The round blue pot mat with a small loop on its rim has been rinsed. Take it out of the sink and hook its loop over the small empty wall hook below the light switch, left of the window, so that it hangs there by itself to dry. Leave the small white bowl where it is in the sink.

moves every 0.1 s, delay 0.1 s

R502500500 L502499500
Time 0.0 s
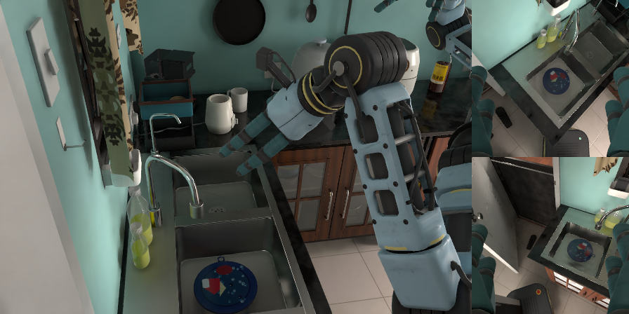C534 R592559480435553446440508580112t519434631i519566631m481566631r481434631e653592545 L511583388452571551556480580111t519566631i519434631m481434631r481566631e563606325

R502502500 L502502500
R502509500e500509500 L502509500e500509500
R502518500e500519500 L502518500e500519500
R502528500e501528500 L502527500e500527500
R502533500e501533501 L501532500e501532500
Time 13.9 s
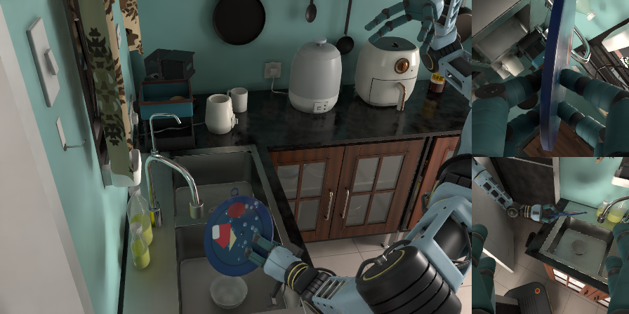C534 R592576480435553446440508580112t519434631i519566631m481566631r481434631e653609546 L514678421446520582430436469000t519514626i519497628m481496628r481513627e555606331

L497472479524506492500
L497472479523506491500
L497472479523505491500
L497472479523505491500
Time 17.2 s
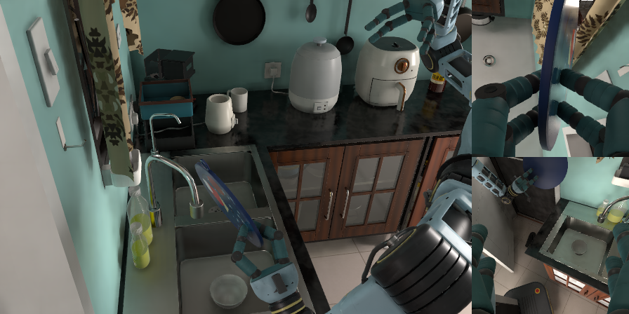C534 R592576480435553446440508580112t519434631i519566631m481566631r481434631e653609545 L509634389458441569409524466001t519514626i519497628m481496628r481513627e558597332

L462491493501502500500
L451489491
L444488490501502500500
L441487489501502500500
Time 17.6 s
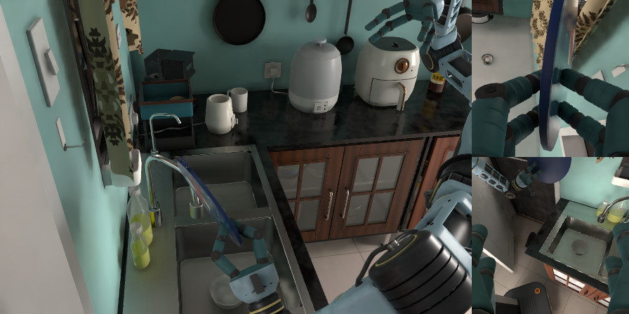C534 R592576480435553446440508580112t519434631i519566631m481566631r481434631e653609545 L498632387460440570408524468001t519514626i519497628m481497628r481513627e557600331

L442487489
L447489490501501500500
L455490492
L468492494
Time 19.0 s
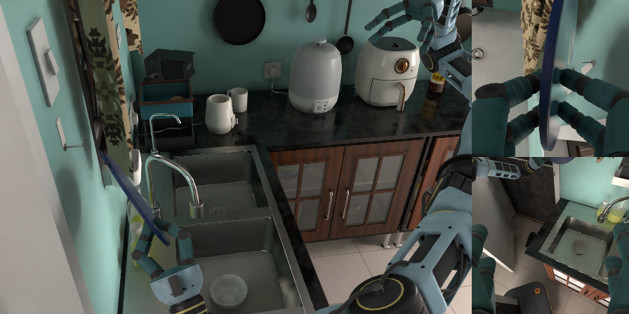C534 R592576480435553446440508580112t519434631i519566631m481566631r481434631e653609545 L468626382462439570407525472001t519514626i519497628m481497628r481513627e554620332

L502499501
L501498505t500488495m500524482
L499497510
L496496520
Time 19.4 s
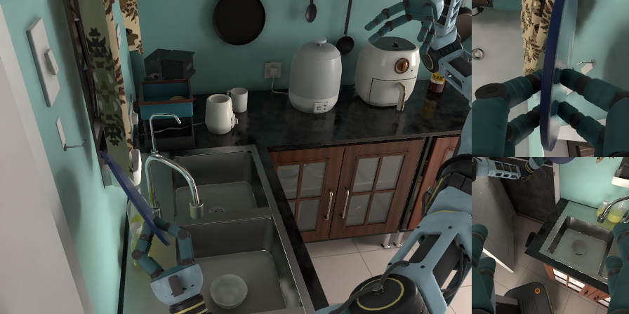C534 R592576480435553446440508580112t519434631i519566631m481566631r481434631e653609546 L468626383462439570407525471001t519515627i519498628m481497628r481513627e554620332

L493496528
L491495535
L489495537
L489496532
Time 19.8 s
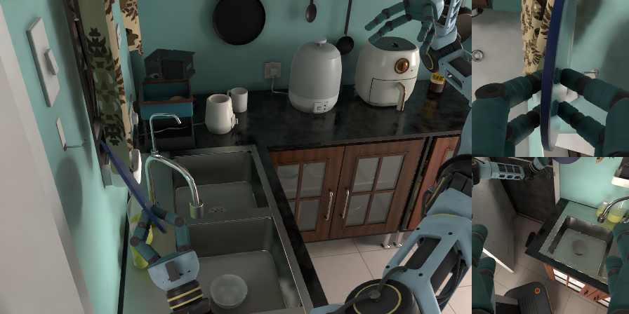C534 R592576480435553446440508580112t519434631i519566631m481566631r481434631e653609545 L466625390462439569407525472001t519515627i519498628m481497627r481513627e553625333

L488498524
L488501511
L488503502
L488505495
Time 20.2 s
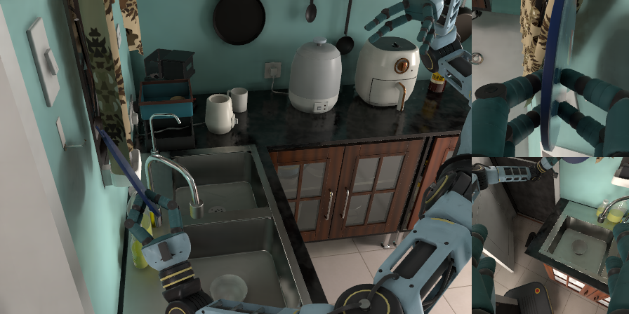C534 R592576480435553446440508580112t519434631i519566631m481566631r481434631e653609545 L462625399463439569407524472001t519515627i519498628m481497627r481513627e550632337

L488505493
L488506493
L490507495
L492507497
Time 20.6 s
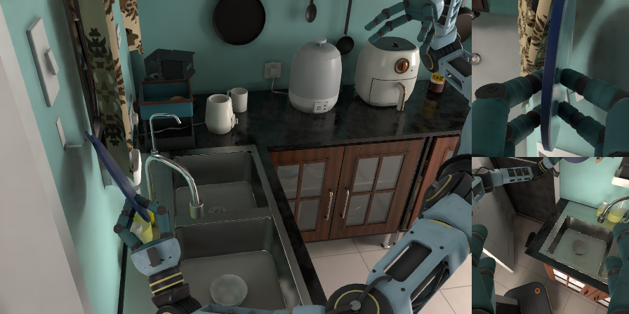C534 R592576480435553446440508580112t519434631i519566631m481566631r481434631e653609545 L457627397463439570407525472001t518515627i519498628m481497627r481513627e548636341

L493507498
L493506499
L493505500
L494505500
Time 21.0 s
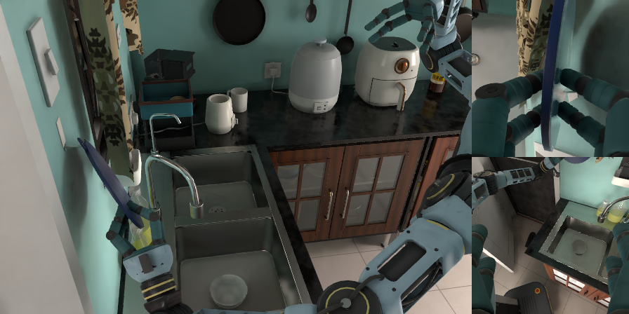C534 R592576480435553446440508580112t519434631i519566631m481566631r481434631e653609545 L454629396463439570407525472001t518515627i519498628m481497627r481513627e546639345

L496504500
L498503500
L500502500e496499505
hold
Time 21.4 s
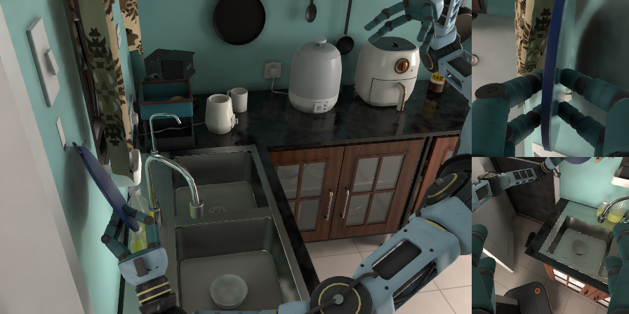C534 R592576480435553446440508580112t519434631i519566631m481566631r481434631e653609545 L451631396462439570407525471001t519515627i519498628m481497627r481513627e545641349

hold
hold
Lt500489495i500519487m500525482r500474483
hold
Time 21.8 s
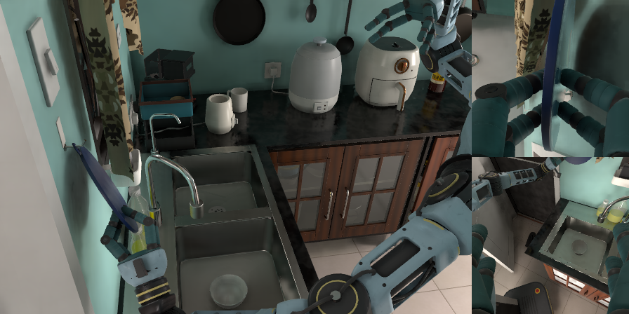C534 R592576480435553446440508580112t519434631i519566631m481566631r481434631e653609545 L451632396462439569407525471001t518515627i519498627m481497627r481513627e544641349

hold
Lt500494498i500510494m500513492r500486493
Lt500499500i500500501m500499500r500499500
Lt500502500i500498500m500498500r500502500
Lt500504500i500496500m500496500r500503500
Lt500512502i500482501m500483502r500511502
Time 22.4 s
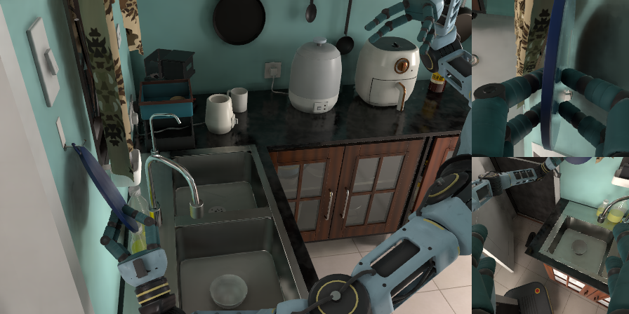C534 R592576480435553446440508580112t519434631i519566631m481566631r481434631e653609545 L451632396462439569407525471005t518517627i519495628m481494628r481516628e544641349

Lt500530503i500462502m500462502r500529503
Lt500527503i500466502m500465502r500526503
Li500477501m500477501r500517501
Li500490500r500506500
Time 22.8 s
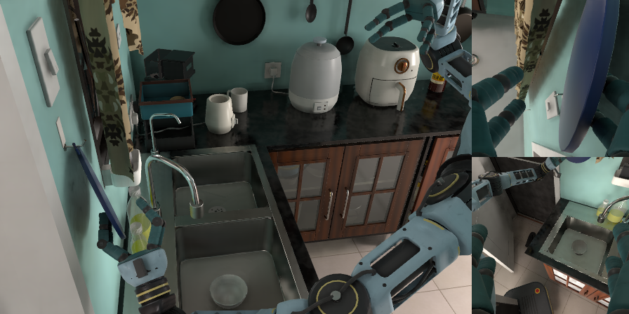C534 R592576480435553446440508580112t519434631i519566631m481566631r481434631e653609545 L451632396462439569407525471064t518544631i519464631m481462631r481539631e544641349

hold
hold
L503499500
Li500499500r500501500
hold
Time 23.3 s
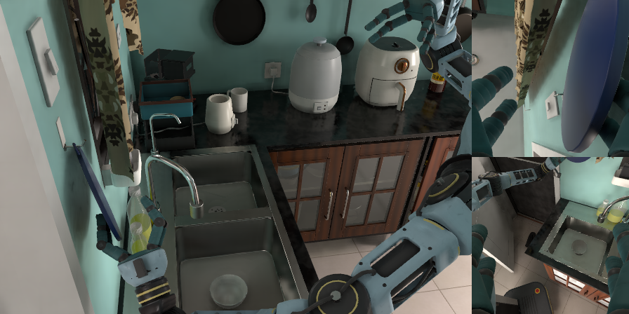C534 R592576480435553446440508580112t519434631i519566631m481566631r481434631e653609545 L451632396462439569407525471073t518547631i519458631m481458631r481542631e544641349

L503500499
L504501497
L506504494
L509507489
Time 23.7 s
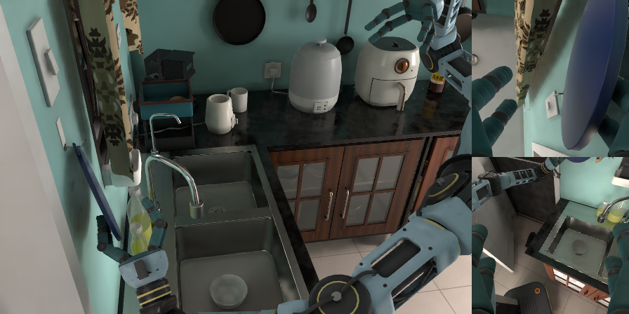C534 R592576480435553446440508580112t519434631i519566631m481566631r481434631e653609545 L452632395462439569407525471073t518547631i519457631m481458631r481543631e544641349

L512510484
L514513480
L516514479500499499500
L517514478
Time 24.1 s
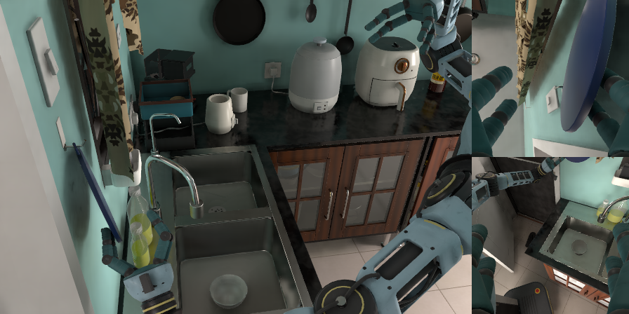C534 R592576480435553446440508580112t519434631i519566631m481566631r481434631e653609545 L455636390462439569408525471073t518547631i519457631m481458631r481543631e546640346

L523511479
L532506480
L543499481500501501500t500497500
L553493483t500496500
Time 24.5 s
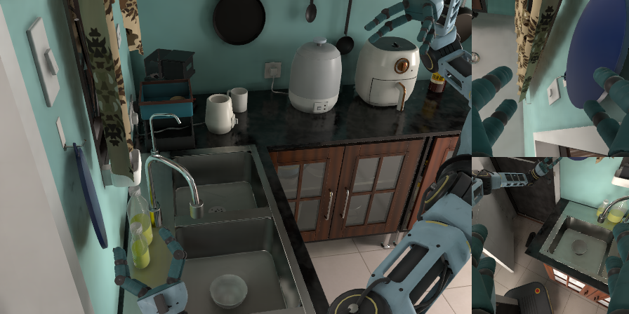C534 R592576480435553446440508579112t519434631i519566631m481566631r481434631e653609545 L462640383460439569408526470073t518547631i519457631m481458631r481543631e550638339

L558490485
L559488487
L552489488500501502500
L541491491
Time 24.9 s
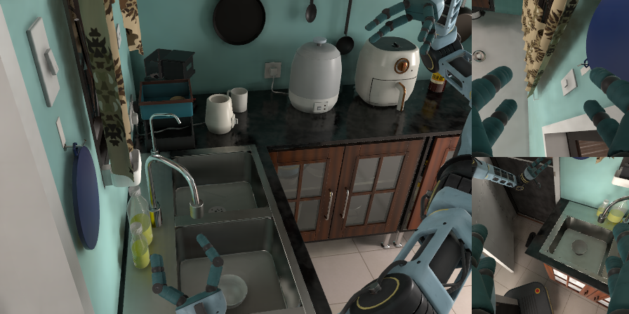C534 R592576480435553446440508580112t519434631i519566631m481566631r481434631e653609545 L480638378460440569408526470070t518544631i519457631m481457631r481543631e554618331

L527494494
hold
L507497499
hold
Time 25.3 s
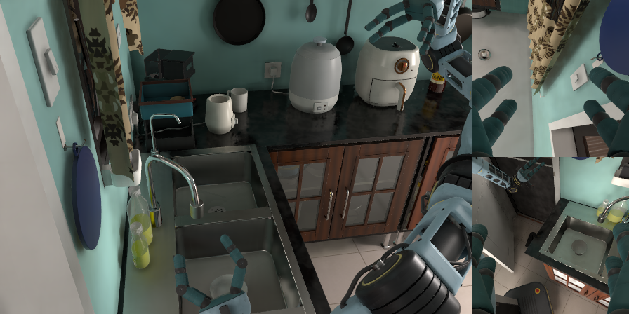C534 R592576480435553446440508580112t519434631i519566631m481566631r481434631e653609545 L488636376462439570408525471070t518543631i519457631m481457631r481543631e555608331

hold
L502499500
hold
hold
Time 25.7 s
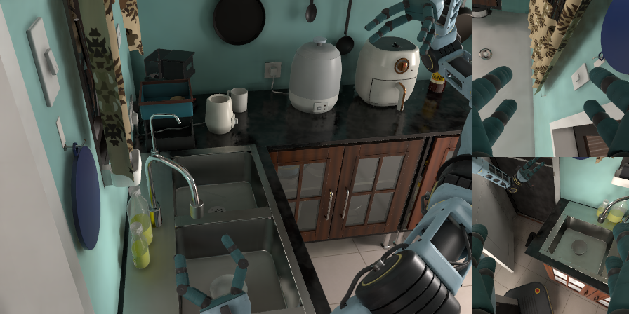C534 R592576480435553446440508580112t519434631i519566631m481566631r481434631e653609545 L489636376462439570407524471070t518543631i519457631m481457631r481543631e555608331

hold
hold
hold
hold
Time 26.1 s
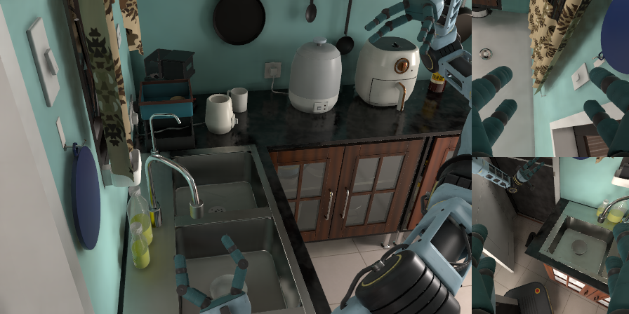C534 R592576480435553446440508580112t519434631i519566631m481566631r481434631e653609545 L489636375462439570407524471070t518543631i519457631m481457631r481543631e555608331

done
